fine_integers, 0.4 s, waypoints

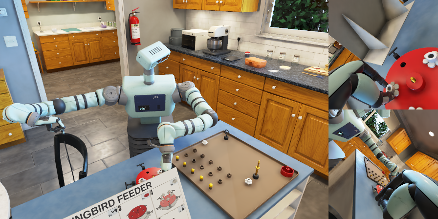R 479 -411 201, 0 43 -90, -1 90 43, 0, tips 18 37 67, 15 40 105, 5 37 63. L 663 40 54, 2 -2 -100, -100 0 -2, 4, tips 13 -27 104, 13 -50 105, 6 -37 54. Base. Camera 1383 -22 752, -89 8 -45, 9 100 -1
47902,-41115,20067,109,-30641,-6849,0,1764,3687,6746,1477,4021,10460,489,3656,6289,66281,4008,5355,-22186,22186,-393,434,1292,-2659,10403,1319,-4963,10538,553,-3744,5392,0,0,0

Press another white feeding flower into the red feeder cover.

48072,-41121,20035,105,-30634,-6839,0,1816,3720,6724,1481,4002,10453,491,3657,6279,66259,4040,5257,-22190,22203,-286,513,1295,-2565,10404,1316,-5059,10536,555,-3746,5426,1,-2,-2
